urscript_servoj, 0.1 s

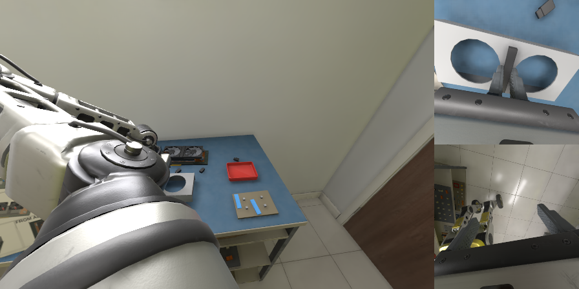R joints 52 87 -21 127 -72 115 -137, 280 -356 1143, 0 0 -100, 0 -100 0, 110. L joints 57 131 -102 124 -92 48 51, 102 509 913, 0 0 -100, 86 -51 0, 13. Torso joints 469. Base. Head 57 36. Camera 88 74 1358, 44 68 -58, 84 -54 0
servoj([0.9023, 1.5198, -0.3659, 2.2230, -1.2498, 2.0101, -2.3857]) # right
rq_move(0) # right
servoj([0.9989, 2.2879, -1.7798, 2.1716, -1.6126, 0.8341, 0.8934]) # left
rq_move(225) # left
set_torso([0.469])
set_base([0.000, 0.000, 0.0000])
set_head([0.9998, 0.6202])

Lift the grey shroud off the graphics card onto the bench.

servoj([0.9026, 1.5189, -0.3660, 2.2230, -1.2503, 2.0108, -2.3852]) # right
servoj([0.9978, 2.2751, -1.7957, 2.1666, -1.6285, 0.8173, 0.9047]) # left
rq_move(255) # left
set_base([0.000, 0.000, 0.0001])
set_head([0.9971, 0.6198])
